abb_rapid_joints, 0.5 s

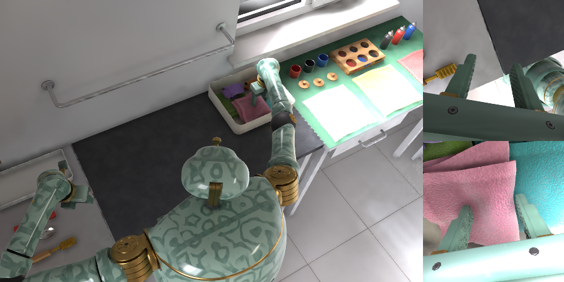R joints 73 41 -34 33 86 -113 19, 578 -545 57, 0 1 -100, -2 -100 -1, 56. L joints 68 81 -47 130 131 -103 48, 391 302 207, 14 -27 -95, -54 -83 15, 45. Torso joints 284. Base. Camera -289 285 1451, 46 -32 -83, -49 -87 6
T_ROB_R: MoveAbsJ [73.3,40.9,-33.9,32.7,85.5,-112.6,18.9], vmax, fine, tool0;
T_ROB_R: g_MoveTo 55.8;
T_ROB_L: MoveAbsJ [68.0,80.6,-46.8,129.9,130.6,-103.2,48.5], vmax, fine, tool0;
T_ROB_L: g_MoveTo 45.0;
Set_torso [284.4];
Set_base [0.0,0.0,0.0];

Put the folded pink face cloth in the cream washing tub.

T_ROB_R: MoveAbsJ [74.1,40.9,-34.0,31.4,85.1,-112.4,18.0], vmax, fine, tool0;
Set_base [0.0,-0.1,0.0];
